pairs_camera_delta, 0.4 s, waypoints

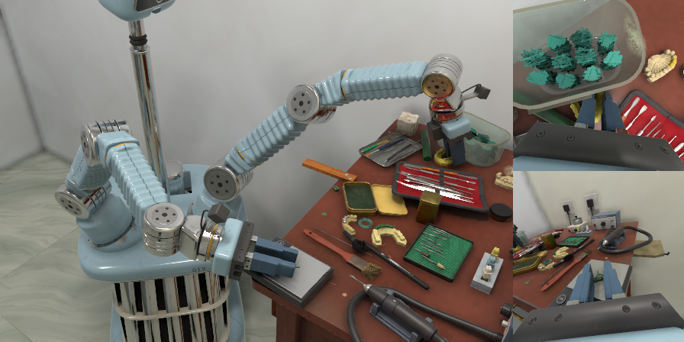R 55 156 819, 97 25 -5, -19 58 -80, 21. L 465 -35 1117, 38 72 59, 16 58 -80, 16. Camera 1506, -1 -81 -58

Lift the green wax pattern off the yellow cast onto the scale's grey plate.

R: position x=+0 y=+0 z=+0 grip=+12 | L: position x=+1 y=+0 z=+0 rotation rx=+0.0 ry=+0.1 rz=-0.1 grip=+15
